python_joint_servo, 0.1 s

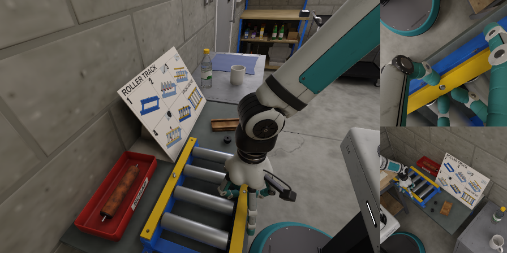R joints -19 10 134 0 36 18, 411 120 63, 0 0 -100, 100 1 0, 24, tips 0 -21 132, 89 -29 145, 11 16 132, -11 16 132, -100 -33 140. Torso joints 730. Base. Camera 425 426 527, 29 -72 -63, -94 -34 -5
arm.servo_j([-0.326, 0.176, 2.333, 0.000, 0.636, 0.320])
arm.gripper.move(0.024)
arm.move_thumb(0.000, -0.021, 0.132)
arm.move_index(0.089, -0.029, 0.145)
arm.move_middle(0.011, 0.016, 0.132)
arm.move_ring(-0.011, 0.016, 0.132)
arm.move_little(-0.100, -0.033, 0.140)
torso.move(0.730)
base.move(0.000, 0.000, 0.000)

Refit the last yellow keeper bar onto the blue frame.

arm.servo_j([-0.327, 0.199, 2.334, -0.001, 0.612, 0.325])
arm.gripper.move(0.009)
arm.move_thumb(0.000, -0.011, 0.125)
arm.move_middle(0.013, 0.006, 0.127)
arm.move_ring(-0.013, 0.007, 0.128)
arm.move_little(-0.101, -0.032, 0.139)
